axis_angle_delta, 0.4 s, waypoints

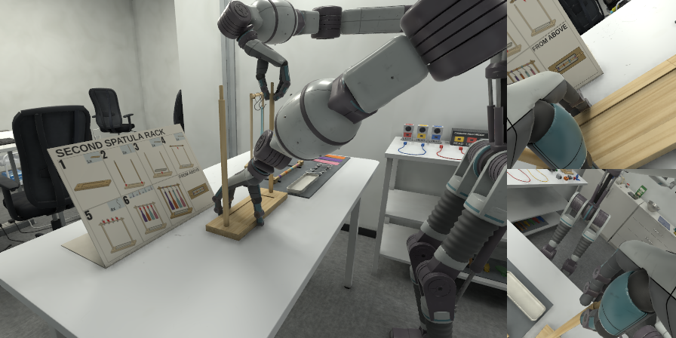R 636 130 362, 0 0 -100, -100 -2 0, 7, tips 22 43 153, 34 68 154, 9 74 155. L 682 329 20, 1 -1 -100, -97 23 -1, 108, tips 21 7 154, 29 -123 155, 6 -120 154. Base. Camera 420 1089 420, 27 -91 -30, -96 -28 -1

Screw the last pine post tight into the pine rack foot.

right position: 0.0 -0.1 -0.1; rotation: 0.00 0.00 -1.00 27.9; gripper: 0.0; thumb: 0.0 1.1 -0.4; index: -0.1 -0.5 -0.1; middle: 0.0 -0.8 -0.3
left position: -0.1 0.1 -0.5; rotation: 0.21 0.97 0.10 0.8; gripper: 9.3; thumb: 0.1 -1.9 0.3; index: 0.0 0.4 0.1; middle: 0.1 0.7 0.1
base: 0.0 0.0 0.0
